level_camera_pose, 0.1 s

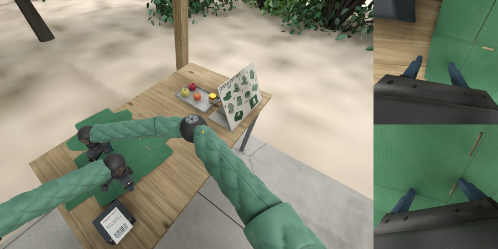R -469 828 497, 0 100 0, -27 0 -96, 110. L -303 819 347, -3 100 4, -69 -5 72, 65. Base. Camera 843, -1 74 67, 100 1 0
R383707374500600500473500404110 L424705337497600504431495572065 B500500500

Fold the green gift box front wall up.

R383710374500600500472500404110 L424707337
